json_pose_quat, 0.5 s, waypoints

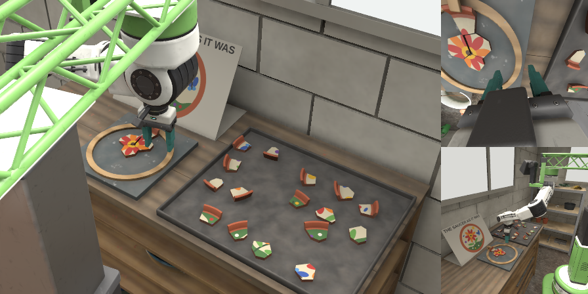R 619 174 944, 0 0 -100, 5 -100 0, 57. Base. Camera -504 -438 1970, 72 27 -63, 36 -93 1
{"arm": {"position": [0.619, 0.174, 0.944], "rotation": [0.002, -1.000, -0.026, -0.001], "gripper": 0.057}, "base": [0.000, 0.000, 0.000]}

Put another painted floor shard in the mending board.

{"arm": {"position": [0.609, -0.028, 0.947], "rotation": [0.002, -0.994, -0.105, 0.001]}}
